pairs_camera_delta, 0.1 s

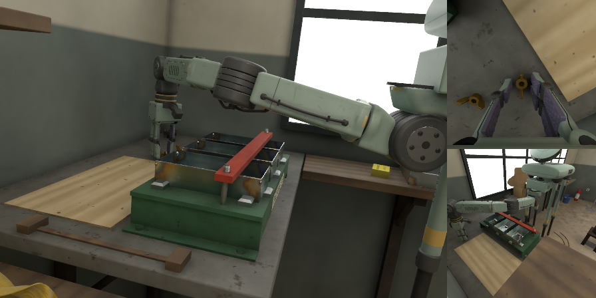R -186 5 1077, -10 97 22, -79 6 -61, 36. Base. Camera 289, 9 -97 -23

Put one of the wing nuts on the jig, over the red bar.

position x=-1 y=+4 z=+1 rotation rx=+0.0 ry=+0.0 rz=+0.0 | base forward=+0 left=+0 turn_left=+0.0
